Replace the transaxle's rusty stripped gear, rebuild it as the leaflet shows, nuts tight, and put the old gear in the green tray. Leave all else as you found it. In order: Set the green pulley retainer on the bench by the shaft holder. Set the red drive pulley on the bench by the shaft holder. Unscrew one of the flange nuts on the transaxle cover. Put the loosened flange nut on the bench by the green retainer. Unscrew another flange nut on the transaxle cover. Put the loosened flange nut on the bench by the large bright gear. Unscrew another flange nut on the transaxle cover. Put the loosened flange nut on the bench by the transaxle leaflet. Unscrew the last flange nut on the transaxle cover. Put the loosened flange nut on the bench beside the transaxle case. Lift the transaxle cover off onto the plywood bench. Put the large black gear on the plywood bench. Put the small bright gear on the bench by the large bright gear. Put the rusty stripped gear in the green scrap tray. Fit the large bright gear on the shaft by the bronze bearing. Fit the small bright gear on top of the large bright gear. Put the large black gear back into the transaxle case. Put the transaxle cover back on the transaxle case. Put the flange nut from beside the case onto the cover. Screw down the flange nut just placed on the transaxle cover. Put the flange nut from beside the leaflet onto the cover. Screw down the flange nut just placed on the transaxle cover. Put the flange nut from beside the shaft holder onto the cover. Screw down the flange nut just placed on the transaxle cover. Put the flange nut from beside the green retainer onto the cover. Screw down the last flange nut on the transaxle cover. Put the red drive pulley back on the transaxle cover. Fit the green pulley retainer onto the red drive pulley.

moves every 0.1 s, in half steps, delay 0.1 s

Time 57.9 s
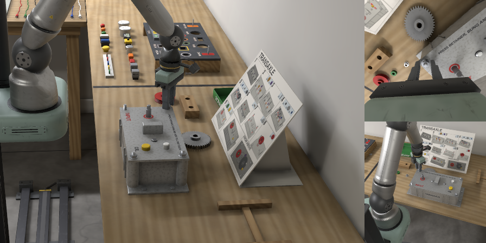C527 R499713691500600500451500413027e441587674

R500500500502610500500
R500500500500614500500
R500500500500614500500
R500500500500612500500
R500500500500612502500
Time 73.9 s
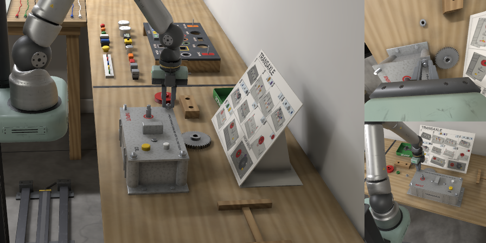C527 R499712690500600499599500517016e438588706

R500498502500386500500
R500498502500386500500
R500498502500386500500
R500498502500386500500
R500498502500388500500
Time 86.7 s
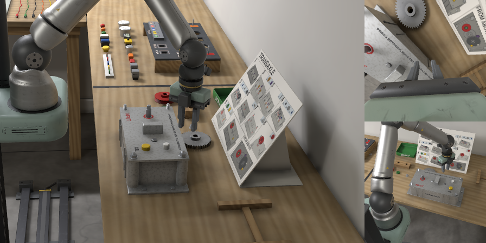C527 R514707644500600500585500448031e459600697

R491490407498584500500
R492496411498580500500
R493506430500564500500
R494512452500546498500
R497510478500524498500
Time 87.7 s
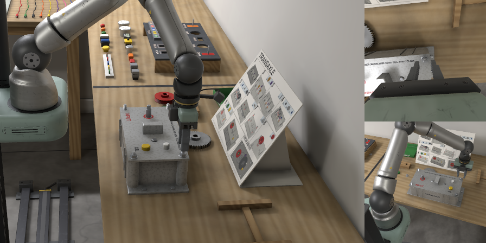C527 R511707617500600500516500401031e469610687

R500524500
R500520498
R500516500
R500510502
hold
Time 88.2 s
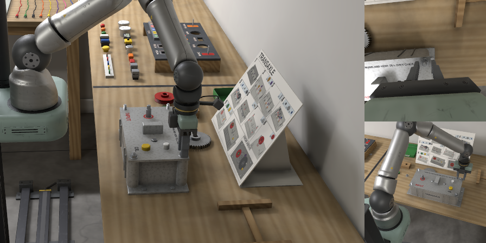C527 R511712617500600500516500401031e471613687

hold
R500500500500498500469
hold
hold
R500500500
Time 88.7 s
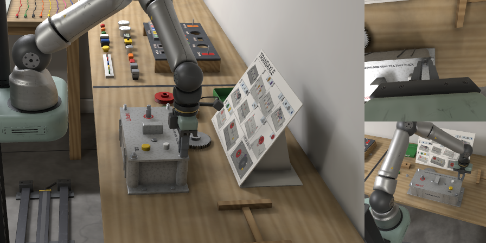C527 R511713617500600500517500401016e471613687

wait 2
R500500500500454500500
R500500500500406500500
R500500500500390500500
R500500500500390500500
R500500500500390500500e481478474
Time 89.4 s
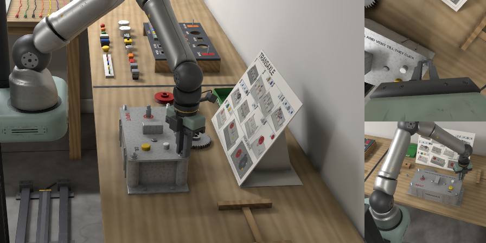C527 R511713617500600500574500433016e468608682

R500500500500390500500
R500500500500390500500
R500500500500390500500
R500500500500388500500
R500500500500390500500
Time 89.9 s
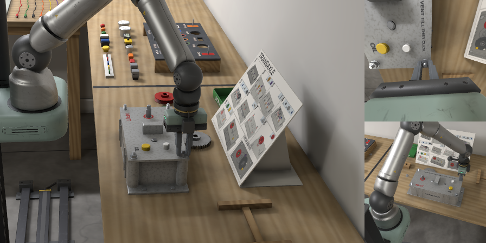C527 R511713617500600500598500522016e462603673

R500500500500390500500
R500500500500390500500
R500498500500390500500
R500498500500390500500e485494475
R500498500500390500500
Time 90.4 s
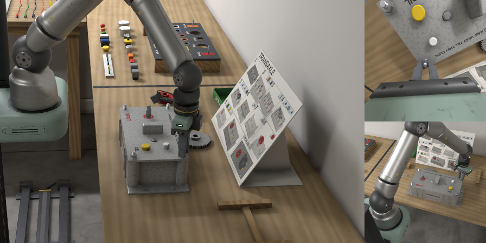C527 R511713617501600500518500598016e456599664

R500498500500390500500
R500498500498390500500
R500498500498390500500
R500498500500390500500
R500498500500390500500
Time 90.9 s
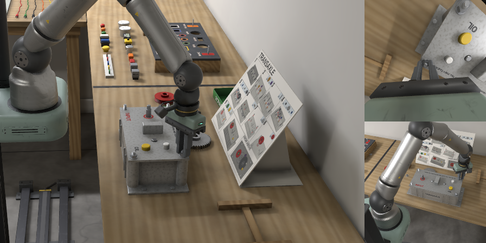C527 R511713617500600500423500564016e452598656

R500498500500390500500
R500498500500390500500
R500498500500390500500
R502498500500398500511
R502498500500436500500
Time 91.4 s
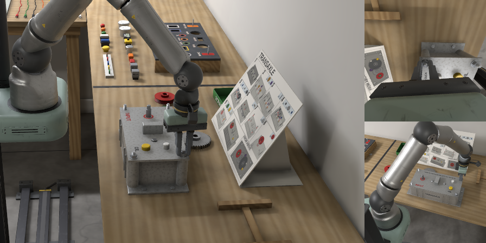C527 R511713617500600500403500474016e447598647

R502498500500478500500
hold
R499502502500508500500
R499502502500550500500
R500500500500592500500
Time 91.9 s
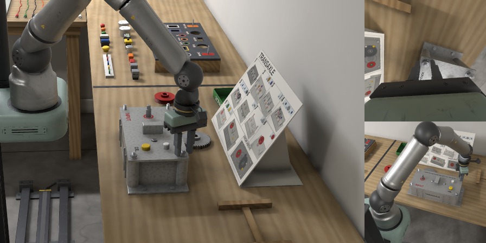C527 R511713617500600500411500454027e446598645

R500500500500610500500e520498536
R500500500500614500500
R500500500500614500500
R500500500500614500500
R500500500500612500500
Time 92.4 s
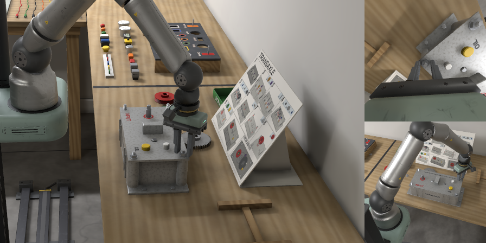C527 R511713617500600500417500555027e451597654

R500500500500612500500
R500500500500612500500
R500500500500614500500
R500500500500614500500
R500500500500614500500e521510536
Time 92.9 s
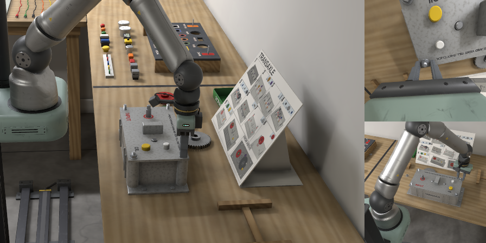C527 R511713617500600500511500599027e455598662

R500502500500612500500
R500502500500612500500
R500500498500614500500
R500500500500614500500
R500500500500612500500
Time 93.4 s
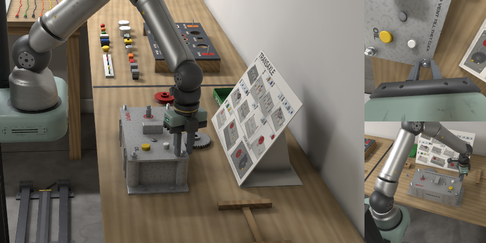C527 R511713617500600500588500547027e461602671

R498500500500612500500e524520537
R500500500500614498500
R500502500500614500500
R500500498500614500500
R500500500500612500500
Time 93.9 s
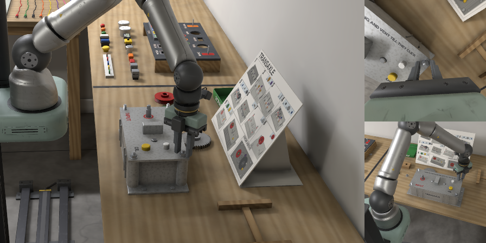C527 R511713617500600500575500434027e467607681

R499500502500612500500
R500500500500606500500e520530532
R500500500500564500500
R500502500500520500500
hold
